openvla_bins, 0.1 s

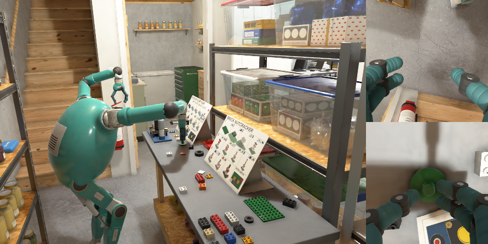R -3 116 1922, 3 96 27, 4 -27 96, 20, tips 0 -18 145, 12 19 146, -12 18 146. L -494 -162 2229, 3 96 27, -87 15 -46, 60, tips 0 39 145, 12 -38 147, -12 -38 147. Base. Camera 683, -3 -96 -27

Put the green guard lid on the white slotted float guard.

128 131 129 128 128 128 45 128 128 128 128 128 128 128 128 128 128 128 128 128 128 128 122 128 128 128 128 128 128 128 128 128 128 128 128
